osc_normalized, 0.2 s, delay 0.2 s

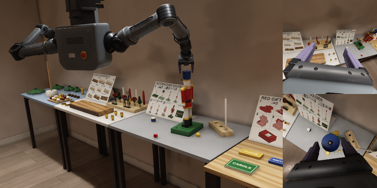R 411 -504 1219, 47 19 -86, 38 -93 0, 71. L 385 452 1428, 69 -55 -48, -62 -78 0, 94. Base. Camera -1369 -1187 1532, 84 49 -23, 49 -87 -7

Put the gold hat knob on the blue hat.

[-0.126, -0.131, 0.056, -0.021, 0.040, -0.128, -0.52, 0.000, 0.000, 0.000, 0.000, 0.000, 0.000, -1.00, 0.000, 0.000, 0.000]
